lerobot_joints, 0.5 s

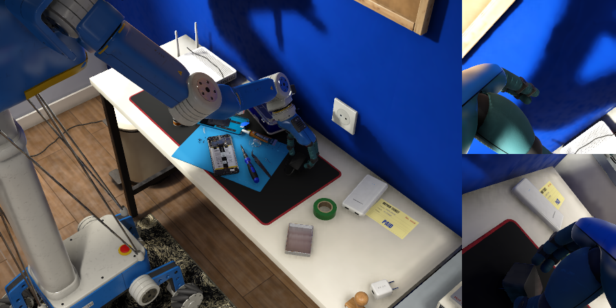R joints 26 36 -37 57 12 -78 108, 540 -450 802, -5 0 -100, 8 -100 -1, 45, tips 15 17 124, 21 76 125, 4 78 125. L joints 62 37 -54 113 39 -98 74, 553 21 1168, 0 0 -100, -100 0 0, 96, tips 15 12 123, 21 -106 124, 4 -106 125. Torso joints 788. Base. Camera -335 -1221 1981, 44 55 -71, 76 -65 -3
{"right_j1.pos": 26.2, "right_j2.pos": 35.9, "right_j3.pos": -37.3, "right_j4.pos": 56.6, "right_j5.pos": 12.3, "right_j6.pos": -77.5, "right_j7.pos": 108.4, "right_grip.pos": 46, "right_thumb_x.pos": 15.3, "right_thumb_y.pos": 17.5, "right_thumb_z.pos": 124.0, "right_index_x.pos": 21.0, "right_index_y.pos": 76.4, "right_index_z.pos": 124.7, "right_middle_x.pos": 4.2, "right_middle_y.pos": 77.8, "right_middle_z.pos": 125.0, "left_j1.pos": 62.2, "left_j2.pos": 36.5, "left_j3.pos": -53.7, "left_j4.pos": 113.4, "left_j5.pos": 38.9, "left_j6.pos": -97.7, "left_j7.pos": 74.0, "left_grip.pos": 100, "left_thumb_x.pos": 15.2, "left_thumb_y.pos": 12.0, "left_thumb_z.pos": 123.1, "left_index_x.pos": 21.2, "left_index_y.pos": -105.7, "left_index_z.pos": 124.2, "left_middle_x.pos": 4.1, "left_middle_y.pos": -106.2, "left_middle_z.pos": 125.3, "t1.pos": 788.0, "forward.pos": 0.0, "left.pos": 0.0, "turn_left.pos": 0.0}

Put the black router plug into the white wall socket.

{"right_j1.pos": 26.6, "right_j2.pos": 34.7, "right_j3.pos": -37.6, "right_j4.pos": 53.9, "right_j5.pos": 11.7, "right_j6.pos": -75.6, "right_j7.pos": 108.7, "right_grip.pos": 51, "right_thumb_x.pos": 15.3, "right_thumb_y.pos": 14.6, "right_thumb_z.pos": 124.4, "right_index_x.pos": 21.0, "right_index_y.pos": 78.7, "right_index_z.pos": 124.5, "right_middle_x.pos": 4.2, "right_middle_y.pos": 78.3, "right_middle_z.pos": 125.5, "left_j1.pos": 62.2, "left_j2.pos": 36.5, "left_j3.pos": -53.7, "left_j4.pos": 113.4, "left_j5.pos": 38.9, "left_j6.pos": -97.7, "left_j7.pos": 74.0, "left_grip.pos": 100, "left_thumb_x.pos": 15.2, "left_thumb_y.pos": 12.0, "left_thumb_z.pos": 123.1, "left_index_x.pos": 21.2, "left_index_y.pos": -105.7, "left_index_z.pos": 124.2, "left_middle_x.pos": 4.1, "left_middle_y.pos": -106.2, "left_middle_z.pos": 125.3, "t1.pos": 788.0, "forward.pos": 0.0, "left.pos": -0.1, "turn_left.pos": 0.0}
